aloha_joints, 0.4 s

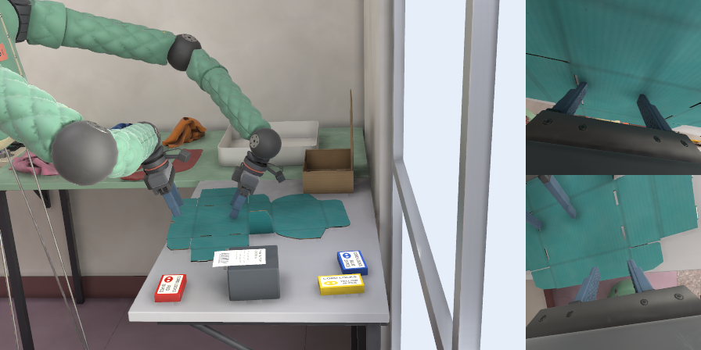R joints 68 38 -104 126 39 -75 97, 562 -37 79, 32 10 -94, 4 -100 -9, 50. L joints 72 30 -103 85 100 -82 55, 701 97 18, -47 -1 -88, 2 -100 0, 90. Torso joints 799. Base. Camera 861 -1735 736, -4 95 -32, 100 2 -5
[1.260, 0.517, -1.802, 1.484, 1.739, -1.429, 0.959, 0.82, 1.187, 0.658, -1.814, 2.198, 0.686, -1.314, 1.684, 0.45, 0.799, 0.000, 0.000, 0.000]

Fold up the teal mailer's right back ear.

[1.230, 0.495, -1.797, 1.421, 1.821, -1.493, 0.911, 0.82, 1.090, 0.556, -1.903, 2.226, 0.458, -1.486, 1.838, 0.45, 0.798, 0.000, 0.000, 0.000]
